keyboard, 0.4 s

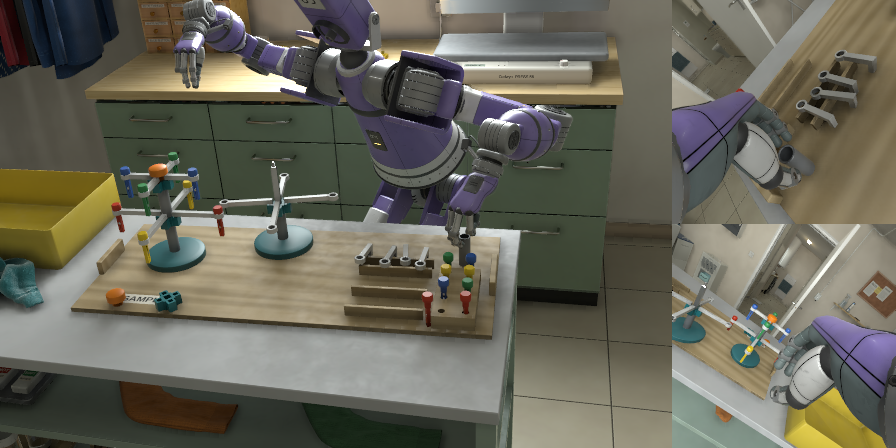R -428 630 1975, -7 93 -37, -15 -37 -91, 22, tips 15 29 124, 24 66 126, 6 65 126, -10 40 66. L 204 851 1460, 0 100 0, 68 0 74, 39, tips 15 -20 125, 24 -73 126, 7 -74 125, -10 -40 66. Base. Camera 934, -4 48 88, 100 9 0

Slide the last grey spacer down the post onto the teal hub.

L> f3 x18 thumb -1 -6 0 index 0 8 0 middle 0 6 0
